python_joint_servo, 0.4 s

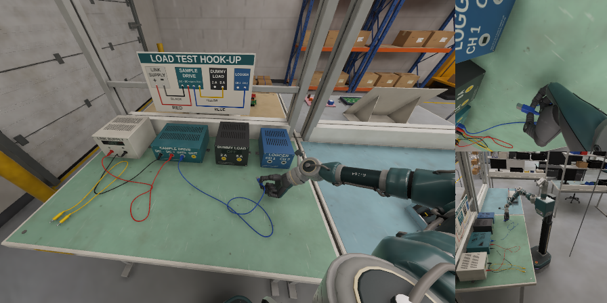R joints 77 95 -109 108 -52 35 -78, 426 -321 69, 53 83 -19, -7 -18 -98, 2, tips 18 34 106, 18 57 108, 6 45 62, -10 43 56, -22 42 51. Torso joints 728. Base. Head -25 42. Camera 127 -41 606, 67 -31 -67, -42 -91 0
arm.servo_j([1.351, 1.661, -1.903, 1.887, -0.899, 0.613, -1.355])
arm.gripper.move(0.002)
arm.move_thumb(0.018, 0.034, 0.106)
arm.move_index(0.018, 0.057, 0.108)
arm.move_middle(0.006, 0.045, 0.062)
arm.move_ring(-0.010, 0.043, 0.056)
arm.move_little(-0.022, 0.042, 0.051)
torso.move(0.728)
base.move(0.000, 0.000, 0.000)
head.move(-0.434, 0.732)

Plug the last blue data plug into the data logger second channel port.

arm.servo_j([1.350, 1.752, -1.997, 1.705, -0.499, 0.591, -1.621])
arm.gripper.move(0.000)
arm.move_thumb(0.018, 0.040, 0.103)
arm.move_index(0.020, 0.051, 0.104)
arm.move_ring(-0.011, 0.044, 0.056)
arm.move_little(-0.021, 0.042, 0.051)
head.move(-0.433, 0.732)
